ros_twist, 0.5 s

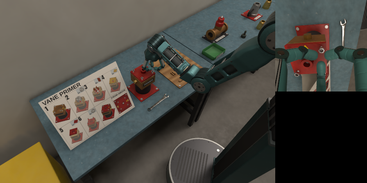R 497 -178 180, 0 0 -100, -43 90 0, 16, tips 0 -16 137, 14 8 137, -14 8 136. Base. Camera 288 567 950, 23 -57 -78, -93 -35 -2

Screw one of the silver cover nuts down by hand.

twist: {linear: {x: 0.001, y: 0.000, z: 0.021}, angular: {x: 0.00, y: 0.00, z: 0.00}}
gripper: {position: 0.025}
thumb: {thumb_x: 0.000, thumb_y: -0.014, thumb_z: 0.000}
index: {index_x: 0.013, index_y: 0.008, index_z: 0.000}
middle: {middle_x: -0.013, middle_y: 0.006, middle_z: 0.002}
cmd_vel: {linear: {x: 0.000, y: 0.000}, angular: {z: 0.000}}
